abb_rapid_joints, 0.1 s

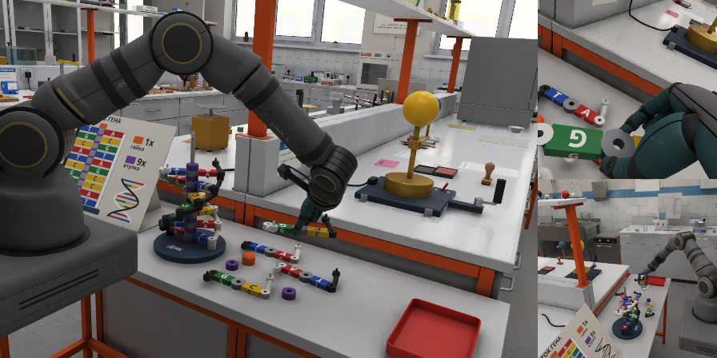R joints 48 48 -3 84 57 58 -80, 464 -261 138, -2 43 -90, 100 5 0, 15, tips 13 20 104, 13 57 106, 5 38 53. Torso joints 573. Base. Camera -341 -646 487, 83 49 -27, 52 -85 7
MoveAbsJ [47.8,47.8,-2.8,84.2,57.5,57.8,-80.5], vmax, fine, tool0;
g_MoveTo 14.6;
Set_thumb [13.0,20.2,104.1];
Set_index [13.5,57.2,105.5];
Set_middle [5.0,37.6,52.9];
Set_torso [572.7];
Set_base [0.0,0.0,0.0];

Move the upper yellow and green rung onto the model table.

MoveAbsJ [52.8,58.3,-3.8,77.5,64.9,49.9,-79.7], vmax, fine, tool0;
g_MoveTo 0.4;
Set_thumb [13.9,32.8,101.4];
Set_index [14.6,45.0,102.3];
Set_middle [5.0,37.2,53.1];
